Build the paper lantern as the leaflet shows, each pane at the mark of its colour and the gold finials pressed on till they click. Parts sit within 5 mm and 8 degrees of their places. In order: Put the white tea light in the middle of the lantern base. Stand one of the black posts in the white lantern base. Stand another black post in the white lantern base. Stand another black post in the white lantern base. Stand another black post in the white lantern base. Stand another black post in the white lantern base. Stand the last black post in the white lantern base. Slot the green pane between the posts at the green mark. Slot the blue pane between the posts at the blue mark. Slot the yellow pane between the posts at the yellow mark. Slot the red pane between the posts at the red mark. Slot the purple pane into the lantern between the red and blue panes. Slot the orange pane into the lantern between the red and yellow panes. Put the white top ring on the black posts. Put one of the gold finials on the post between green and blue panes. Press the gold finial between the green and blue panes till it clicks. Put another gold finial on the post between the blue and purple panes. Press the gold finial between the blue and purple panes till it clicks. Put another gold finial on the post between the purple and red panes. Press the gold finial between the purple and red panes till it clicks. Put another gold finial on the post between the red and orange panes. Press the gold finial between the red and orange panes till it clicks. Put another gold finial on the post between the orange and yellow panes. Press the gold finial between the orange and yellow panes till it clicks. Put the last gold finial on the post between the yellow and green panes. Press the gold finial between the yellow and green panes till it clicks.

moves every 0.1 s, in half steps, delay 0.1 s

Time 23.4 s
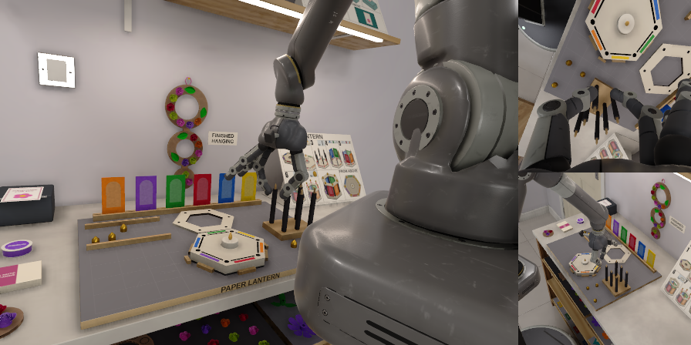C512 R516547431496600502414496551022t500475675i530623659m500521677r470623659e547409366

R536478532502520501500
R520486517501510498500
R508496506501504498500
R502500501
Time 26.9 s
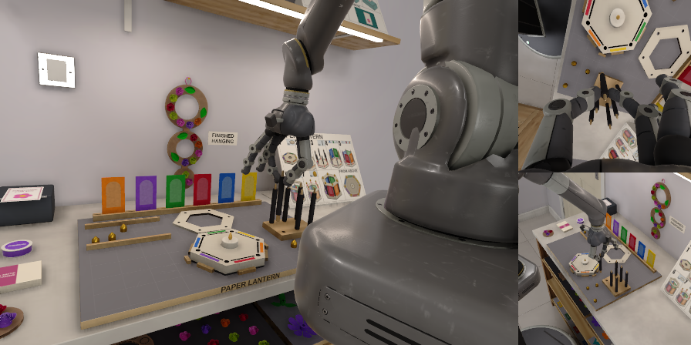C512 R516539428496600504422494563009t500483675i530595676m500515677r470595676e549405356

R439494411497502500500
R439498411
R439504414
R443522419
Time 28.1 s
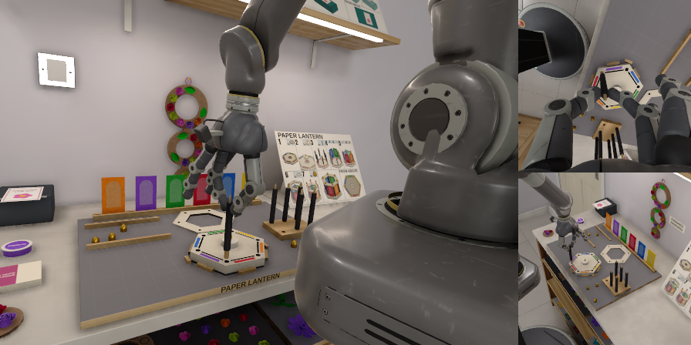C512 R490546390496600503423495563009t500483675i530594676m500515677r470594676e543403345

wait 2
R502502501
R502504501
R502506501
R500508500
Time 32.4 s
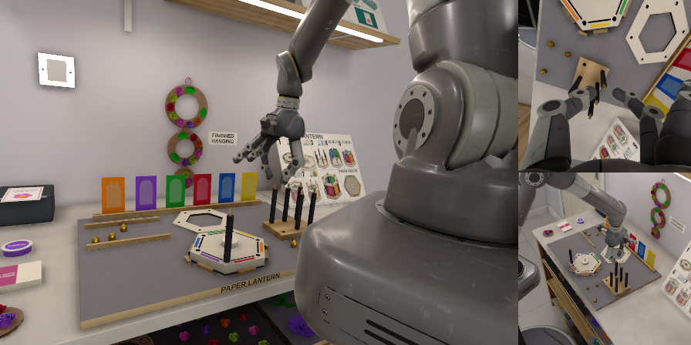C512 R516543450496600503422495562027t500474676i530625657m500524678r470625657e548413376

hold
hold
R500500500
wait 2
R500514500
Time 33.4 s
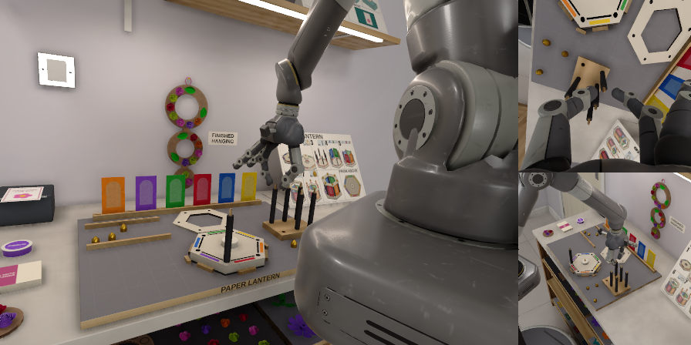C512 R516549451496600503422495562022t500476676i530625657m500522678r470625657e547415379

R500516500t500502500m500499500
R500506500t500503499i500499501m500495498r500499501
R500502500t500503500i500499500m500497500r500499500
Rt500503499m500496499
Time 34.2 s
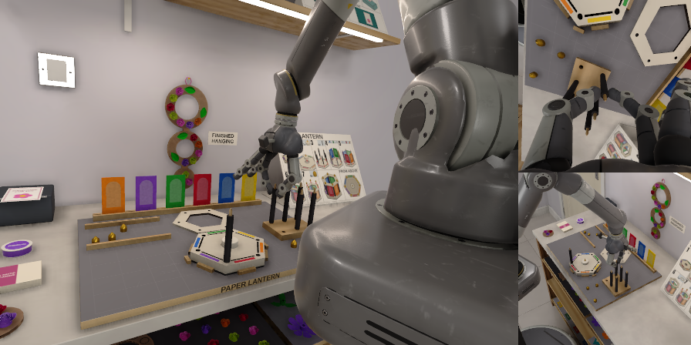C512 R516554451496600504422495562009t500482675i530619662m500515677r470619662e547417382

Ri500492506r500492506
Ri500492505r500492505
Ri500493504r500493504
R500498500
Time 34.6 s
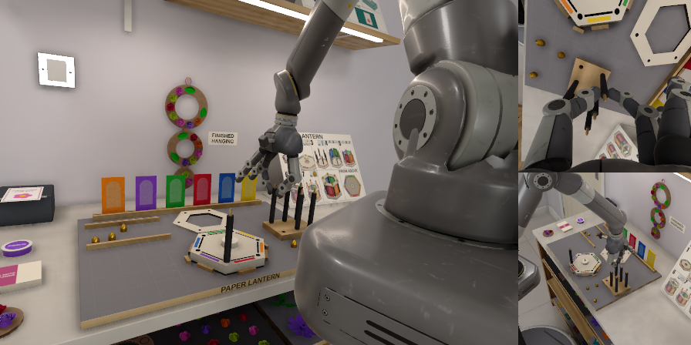C512 R516554451496600504422495562009t500482675i530609669m500515677r470609669e547417382

R500488500i500494503r500494503
R500472500i500494503r500494503
R498448496i500494503r500494503
R493432490i500494503r500495503
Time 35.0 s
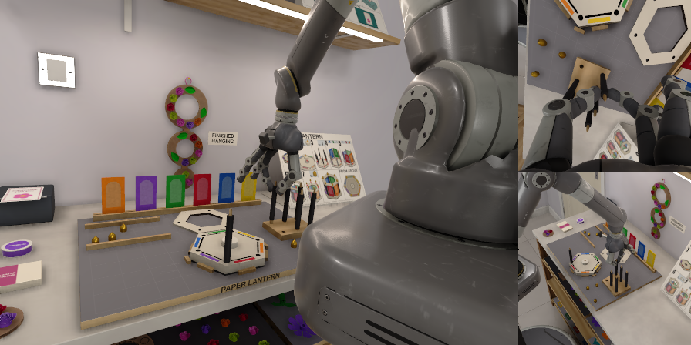C512 R516551451496600504422495563009t500482675i530601673m500515677r470601673e547416380

R480444476i500495502r500495502
R467468461
R451482442
R440488426
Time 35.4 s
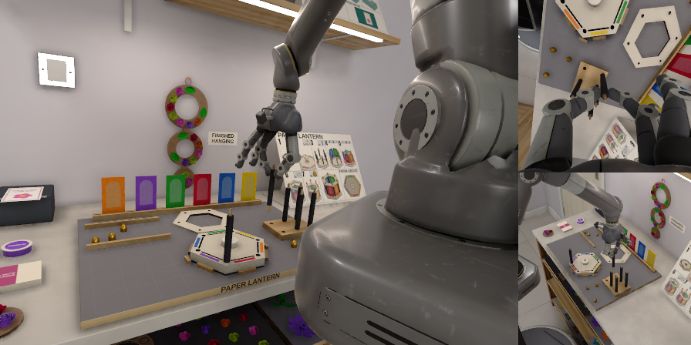C512 R512539445496600504422494562009t500482675i530595676m500515677r470595676e547411370

R436488418
R433488419
R435490420
R435494420
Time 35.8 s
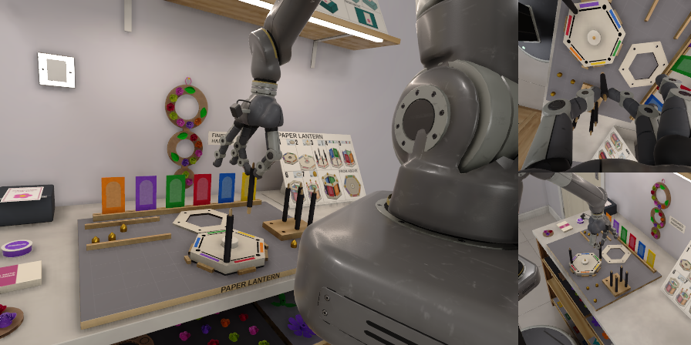C512 R497536428496600504422494562009t500482675i530595676m500515677r470595676e544407360

R436506421
R438522425497502500500
R440536429
R447546437
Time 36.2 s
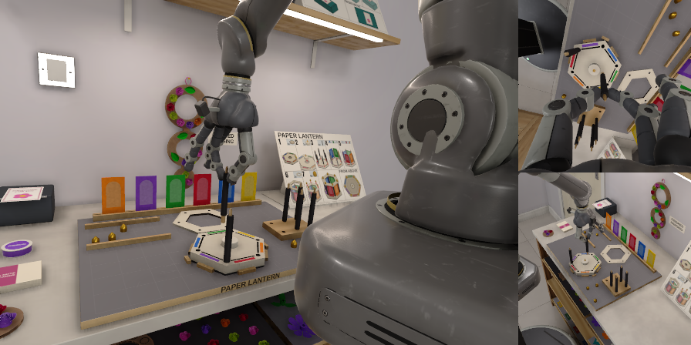C512 R483538410496600504423495563009t500482675i530595676m500515677r470595676e540406355

R461538452
R475524470
R491512486
R498502496
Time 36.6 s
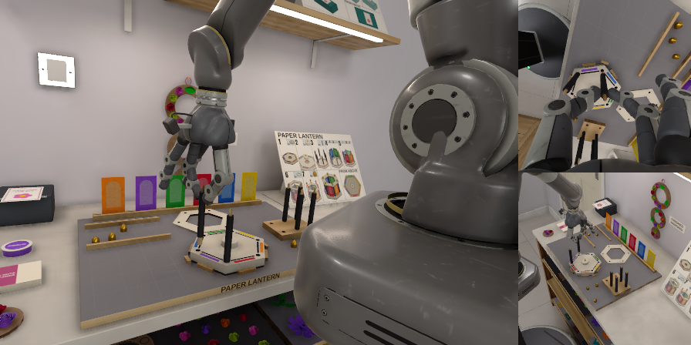C512 R474546399497600503423495563009t500482675i530595676m500515677r470595676e535408357

hold
hold
hold
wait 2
R500502500
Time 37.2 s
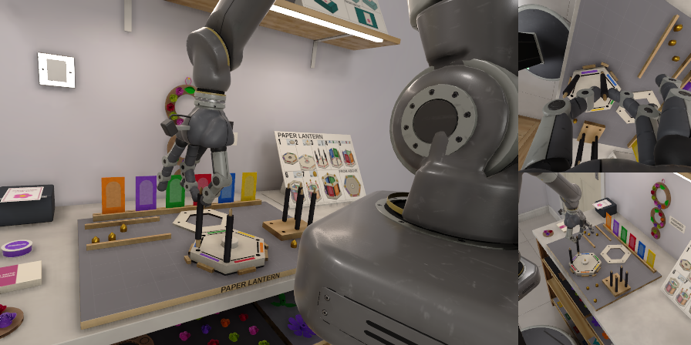C512 R474546399496600503423495563009t500482675i530595676m500515677r470595676e535408357

R500504500
R502506501e503502510
R502508501
R500510500
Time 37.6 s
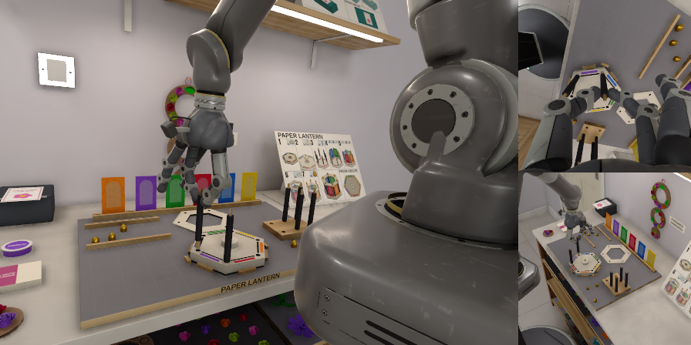C512 R474547399496600503423495563009t500482675i530595676m500514677r470595676e535408358

R498510499
R500510500
R502510501
R500508500
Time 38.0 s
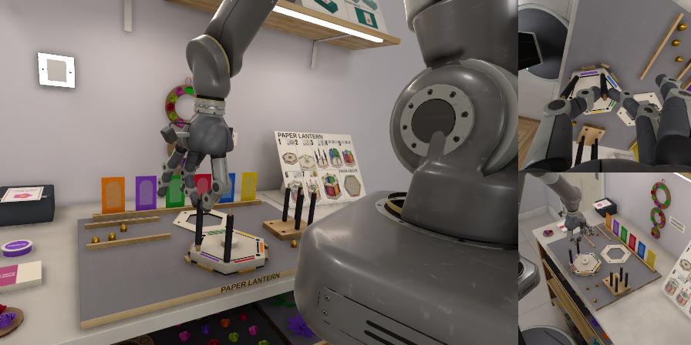C512 R474549399496600503423495563009t500482675i530595676m500515677r470595676e534409360

R500508500
R500510500
R500510500
R501508498t500504499m500494498
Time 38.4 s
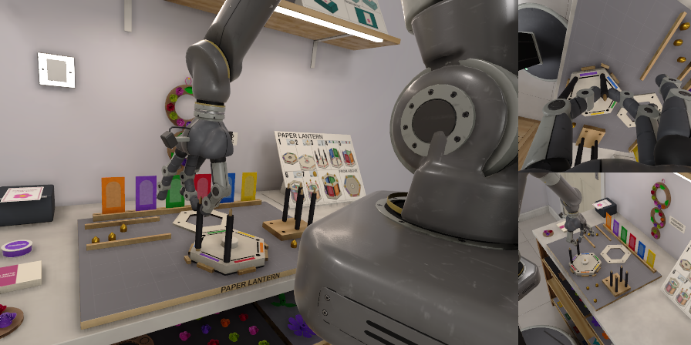C512 R474552399496600503423495563009t500482675i530595676m500515677r470595676e533409361

R501506498t500499500m500499500
Rt500498500m500501500
Rt500497500m500503500
Rt500497500
Rm500502500
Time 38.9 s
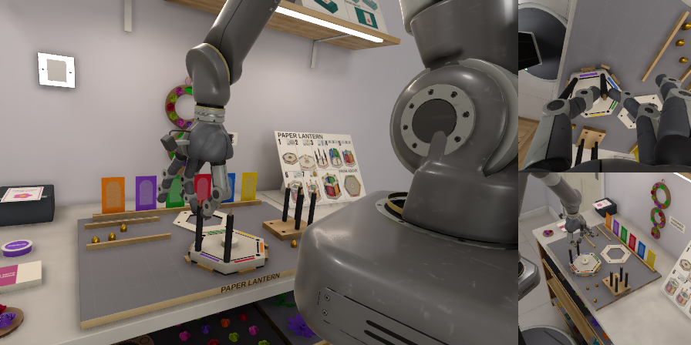C512 R474553399496600503423495563014t500480675i530595676m500517677r470595676e532410362

Ri500511494m500502500r500511494
Rt500498500i500517491m500503500r500517491
R500492500t500495500i500517490m500506500r500517490
R500480500i500515490m500505501r500515490
R502462501i500513490r500513490
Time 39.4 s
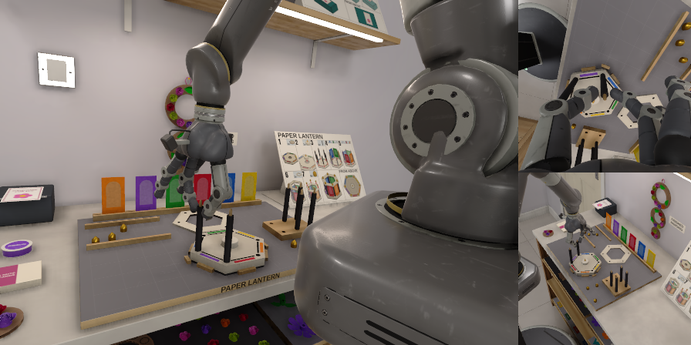C512 R474552399496600503423495563021t500477676i530609668m500521677r470609668e533409361

R503444502i500510492r500510492
R519446514i500507495m500501500r500507495
R542470531i500504497r500504497
R563492549
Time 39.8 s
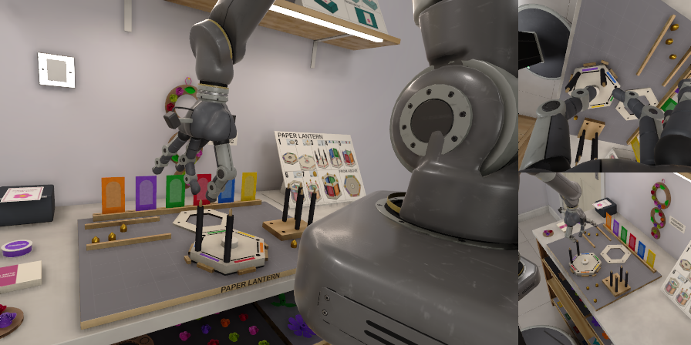C512 R476542400496600503423494563027t500473676i530623658m500524678r470623658e538406354

R577502561
R584504564i500502498r500502498
R589504565
R586504565501500498500i500504496r500504496
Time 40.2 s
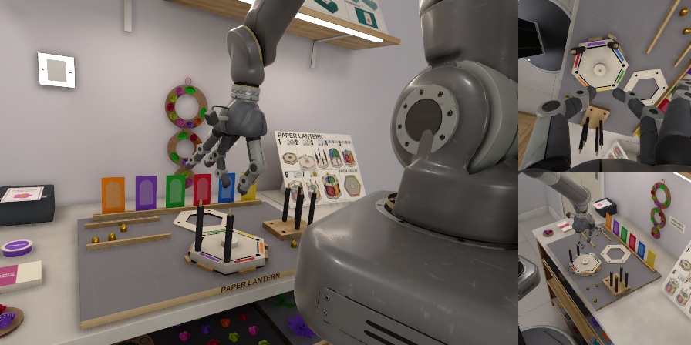C512 R492541413496600503423495563028t500473676i530622660m500524678r470622660e543406355

R586504565
R586504565
R586504565i500504496r500504496
R586504563r500503497
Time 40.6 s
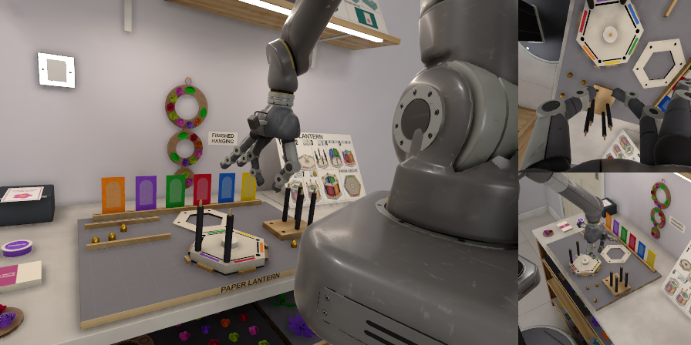C512 R512542427496600503422495563028t500473676i530622659m500524678r470622660e547407360

R584504561
R571504552
R549502538
R526500522
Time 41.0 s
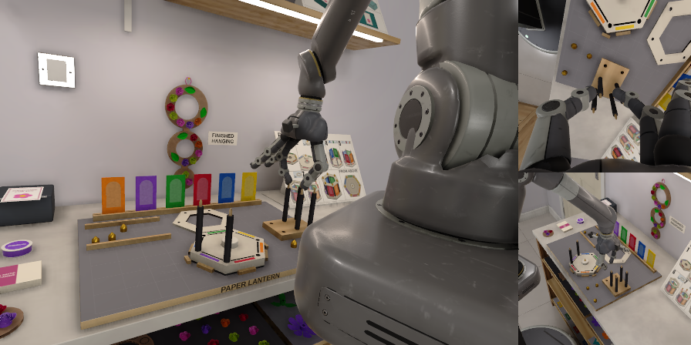C512 R530543441496600503423495563028t500473676i530622659m500524678r470621660e552409367

R510500507r500503497
hold
hold
Rr500503497
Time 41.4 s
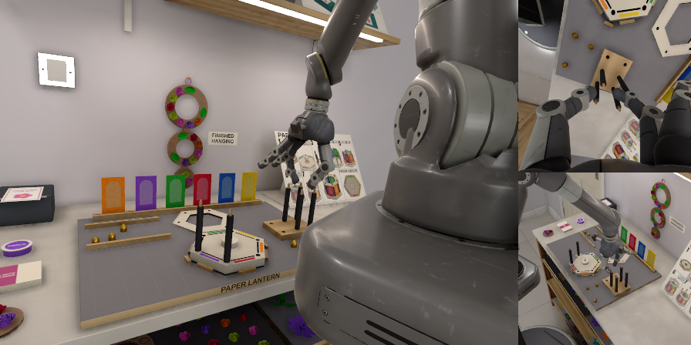C512 R533543444496600503423495563028t500473676i530622659m500524678r470620661e552409368

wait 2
Rr500503497
hold
Rr500503497
Rr500507494
R500508500
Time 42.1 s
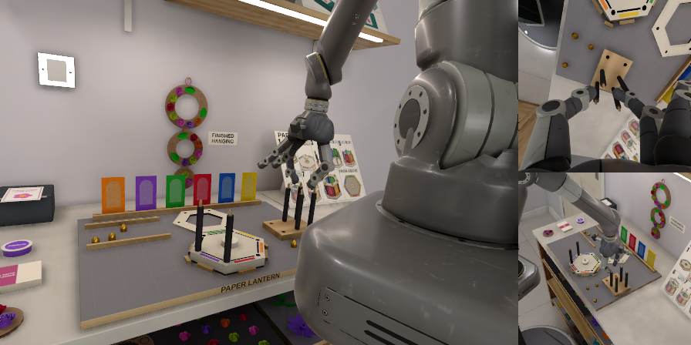C512 R533543443496600503423495563028t500473676i530622659m500524678r470617663e552409368

R500520500r500508493e508506513
R500534500t500504500i500503497m500495500r500503497
R502544501
R499540502502498501500t500504500
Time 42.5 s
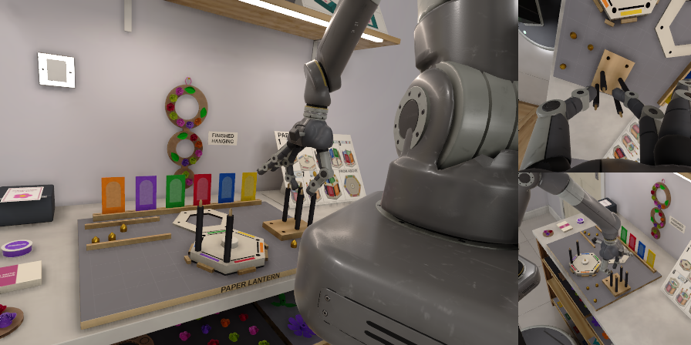C512 R533549444496600503423495563024t500475676i530622660m500522678r470625657e553411371

R499526502t500504500m500495500
R501512498t500504500m500495500
Rt500504500
Rt500501500m500498499
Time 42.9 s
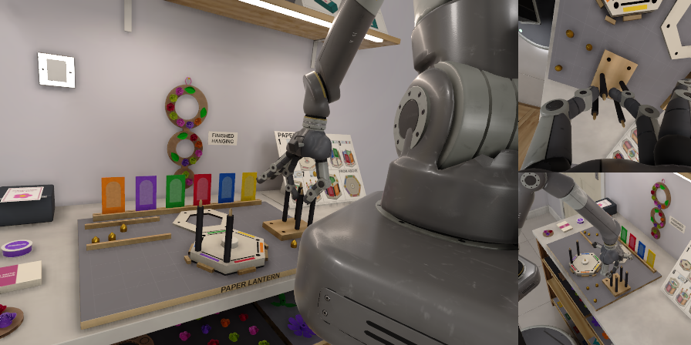C512 R533554444496600504422494562014t500479675i530621660m500517678r470625657e553413375

Rt500504499i500502498m500494498r500497502
Rt500507498i500498502m500488496r500493506
Rt500509497i500494505m500486495r500493506
Ri500492506m500488495r500492506
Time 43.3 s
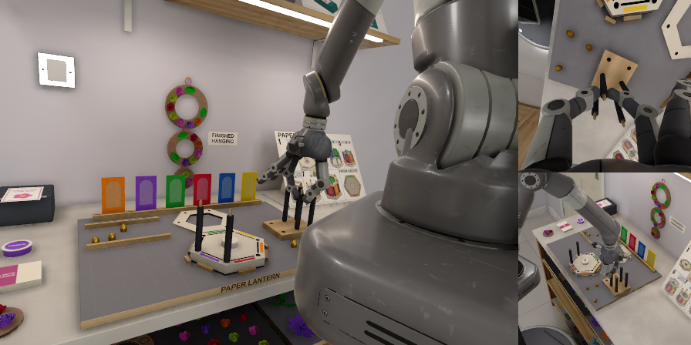C512 R533554444496600504422494562009t500481675i530619662m500514677r470620660e553413375

Rt500509497i500492506m500487495r500492506
Ri500494504r500492506
Ri500494504r500492505
R500498500i500495503r500492505
